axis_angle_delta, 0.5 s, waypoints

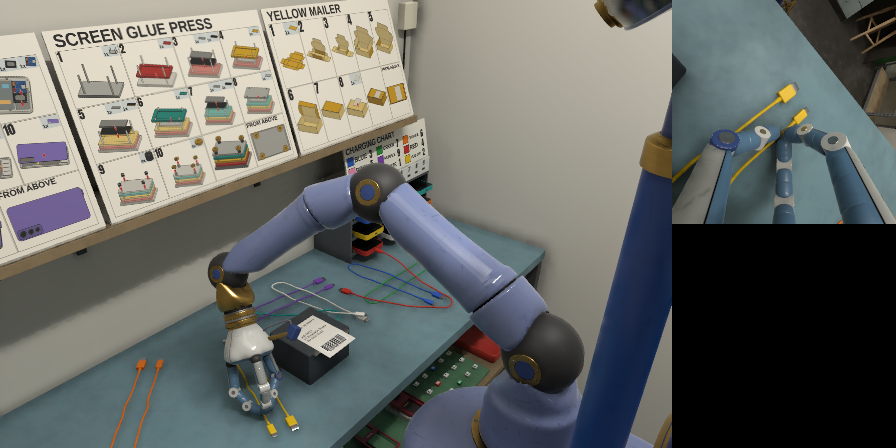R 457 191 19, -54 21 -82, -5 96 28, 5, tips 0 -14 144, 8 4 143, -8 5 144. Base. Camera -129 665 759, 59 -67 -45, -75 -66 0

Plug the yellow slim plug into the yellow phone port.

position: 0.0 0.1 3.5; gripper: 2.6; thumb: 0.0 -0.7 0.2; index: 1.0 0.6 0.3; middle: -1.0 0.6 0.3
base: 0.0 0.0 0.0
